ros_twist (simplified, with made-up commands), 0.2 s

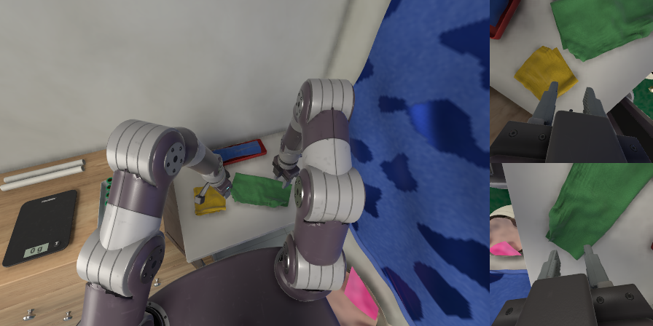R 388 -322 126, 3 0 -100, 98 20 3, 41. L 416 -81 142, 15 -12 -98, -88 -47 -7, 43. Base. Head -20 52. Camera 13 -27 825, 58 -21 -79, -34 -94 0

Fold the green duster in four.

right_twist: {linear: {x: -0.025, y: -0.006, z: -0.029}, angular: {x: -0.01, y: -0.07, z: -0.41}}
right_gripper: {position: 0.041}
left_twist: {linear: {x: 0.037, y: -0.024, z: -0.046}, angular: {x: -0.10, y: 0.06, z: 0.68}}
left_gripper: {position: 0.043}
cmd_vel: {linear: {x: 0.000, y: 0.000}, angular: {z: 0.00}}
head: {pan: 0.00, tilt: 0.00}
